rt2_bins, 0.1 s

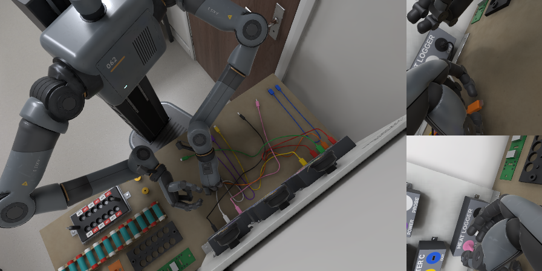R 485 -218 133, 88 48 5, 43 -74 -51, 24, tips 17 26 123, 25 67 124, 6 67 124, -13 40 66. L 486 -137 3, 26 8 -96, -60 79 -10, 13, tips 17 -26 108, 26 -67 109, 6 -44 75, -13 -40 67. Base. Camera 587 -229 911, -25 23 -94, 82 56 -8

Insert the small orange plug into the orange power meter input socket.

0 128 128 128 128 128 128 191 128 128 128 128 128 128 128 128 128 128 128 128 128 128 127 128 128 128 221 128 128 128 128 128 128 128 128 128 128 128 128 128 128 128
